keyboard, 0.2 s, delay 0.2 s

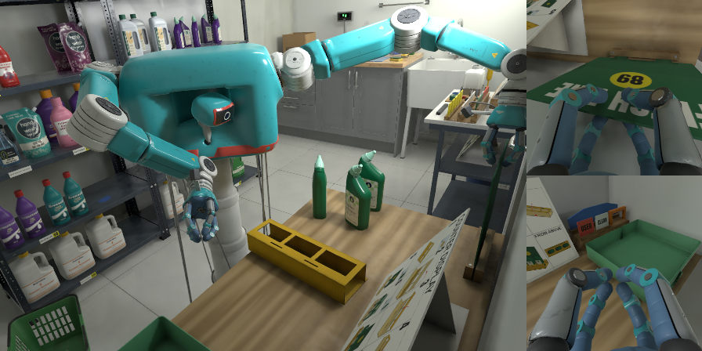R -177 449 630, 12 27 -95, -73 68 10, 11, tips 0 -12 123, 12 0 123, 0 12 123, -12 0 123. L 527 373 739, -18 95 -26, -14 24 96, 25, tips 0 20 123, 19 0 122, 0 -18 122, -19 0 122. Base. Camera 666, -4 44 90, 100 8 0

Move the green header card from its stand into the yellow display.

L> x10 thumb 0 -4 0 index -3 0 0 middle 0 3 0 ring 3 0 0
